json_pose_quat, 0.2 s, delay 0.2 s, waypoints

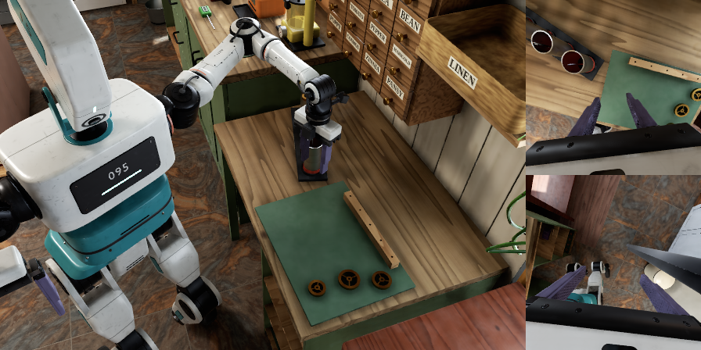R 300 -310 397, -1 0 -100, -22 -97 0, 128. L 274 510 176, -1 1 -100, 100 -3 -1, 61. Base. Camera 852 -265 1128, -49 48 -72, 71 70 -2
{"right": {"position": [0.300, -0.310, 0.397], "rotation": [0.000, 0.994, -0.113, -0.003], "gripper": 0.128}, "left": {"position": [0.274, 0.510, 0.176], "rotation": [0.005, -0.719, -0.695, 0.000], "gripper": 0.061}, "base": [0.000, 0.000, 0.000]}

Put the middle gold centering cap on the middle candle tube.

{"right": {"position": [0.300, -0.310, 0.396], "rotation": [0.001, 0.994, -0.108, 0.000]}, "left": {"position": [0.310, 0.472, 0.171], "rotation": [0.001, -0.728, -0.686, 0.000]}, "base": [-0.001, 0.000, 0.000]}
